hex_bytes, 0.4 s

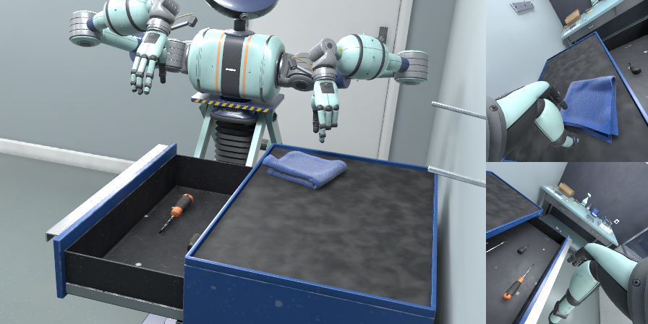R -212 438 1591, 0 100 0, -29 0 -96, 96, tips 15 -12 123, 21 106 124, 4 106 125, -13 107 122. L 231 529 1533, 1 100 0, -11 0 99, 37, tips 15 -11 124, 15 -82 125, 6 -43 74, -10 -40 67. Camera 779, 2 38 93, 100 -6 0

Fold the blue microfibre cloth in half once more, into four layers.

80080080080080080000080080080080080080080080080080080080089C81686E81B7E0556BBE7FF7BE80180083B800800800800800800800
